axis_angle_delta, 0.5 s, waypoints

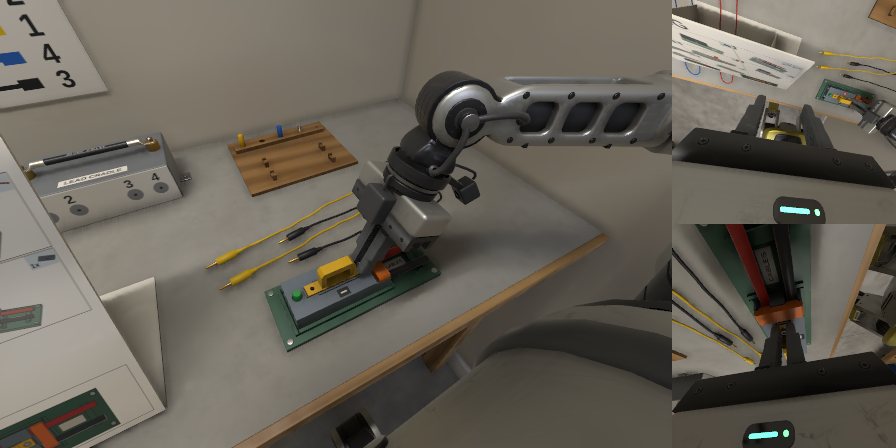R 287 -186 57, 2 41 -91, -100 5 0, 8. L 354 119 342, 0 0 -100, 0 -100 0, 50. Base. Head -30 47. Camera 108 -40 374, 59 -34 -73, -50 -86 0

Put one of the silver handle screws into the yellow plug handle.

right rotation: 0.23 0.97 0.02 0.1; gripper: 2.0
left position: 0.0 -0.1 0.0; rotation: 0.97 0.06 -0.23 0.1
base: 0.0 0.0 0.0
head: 0.0 -0.1
